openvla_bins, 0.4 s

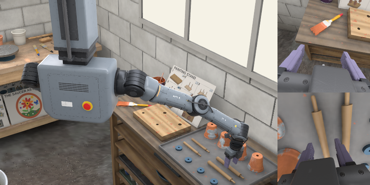R 513 394 2172, -7 81 58, -85 26 -46, 54. L -267 8 2650, 65 36 67, 54 41 -74, 94. Base. Camera 2300, -1 -88 -48

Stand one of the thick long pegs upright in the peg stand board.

128 128 129 128 128 128 146 128 128 128 128 128 128 255 128 128 128
